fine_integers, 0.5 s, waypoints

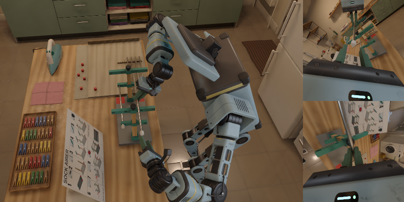R 469 79 342, 58 1 -82, 82 1 58, 9. L 460 333 346, 19 -97 -14, -58 0 -82, 38. Base. Camera 532 995 1384, -9 -65 -76, -99 12 2
46908,7871,34248,18575,18871,6029,866,45960,33260,34587,8413,-20153,18646,3769,0,0,0

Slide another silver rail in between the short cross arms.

46925,7861,34223,18574,18884,6031,0,46801,28883,34077,8267,-19823,18872,3769,3,-2,4
